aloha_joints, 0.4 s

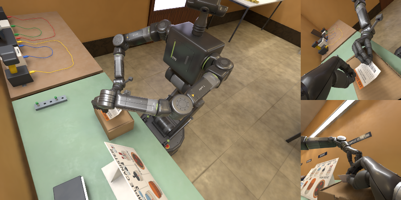R joints 54 43 -96 94 76 45 24, 484 -32 935, 32 92 -23, 67 -4 75, 0, tips 15 41 124, 24 52 125, 6 49 125, -10 43 56, -22 42 51. L joints 79 10 -73 52 100 -74 -56, 562 -14 952, 0 5 -100, 5 100 5, 0, tips 15 -42 124, 24 -51 126, 6 -50 125, -10 -41 60, -21 -40 55. Torso joints 319. Base. Camera 744 467 1648, -48 -45 -76, -79 60 14
[1.387, 0.173, -1.278, 0.915, 1.737, -1.289, -0.978, 0.00, 0.015, -0.042, 0.124, 0.024, -0.051, 0.126, 0.006, -0.050, 0.125, -0.010, -0.041, 0.060, -0.021, -0.040, 0.055, 0.949, 0.752, -1.682, 1.639, 1.324, 0.782, 0.413, 0.00, 0.015, 0.041, 0.124, 0.024, 0.052, 0.125, 0.006, 0.049, 0.125, -0.010, 0.043, 0.056, -0.022, 0.042, 0.051, 0.319, 0.000, 0.000, 0.000]

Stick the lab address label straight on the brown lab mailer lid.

[1.366, 0.178, -1.281, 0.924, 1.727, -1.273, -0.982, 0.00, 0.015, -0.045, 0.123, 0.023, -0.048, 0.125, 0.006, -0.048, 0.124, -0.010, -0.042, 0.060, -0.021, -0.040, 0.054, 0.929, 0.750, -1.659, 1.660, 1.366, 0.774, 0.353, 0.00, 0.013, 0.059, 0.117, 0.022, 0.044, 0.122, 0.005, 0.039, 0.118, -0.010, 0.043, 0.056, -0.021, 0.041, 0.052, 0.319, 0.000, 0.000, 0.000]
